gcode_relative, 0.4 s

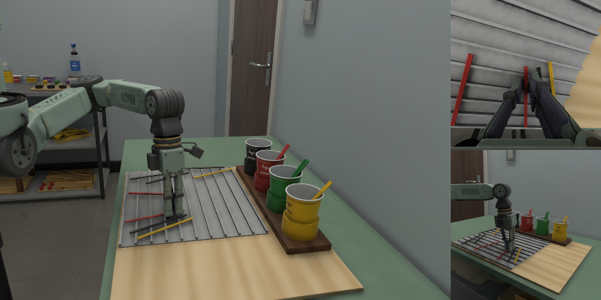R 575 -2 37, 4 -15 -99, 24 -96 16, 13. Base. Camera 539 -736 455, 20 92 -35, 98 -20 4

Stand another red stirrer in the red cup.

G91 G1 X0.0 Y-0.1 Z0.8 A0.0 B0.0 C0.0 S7.8
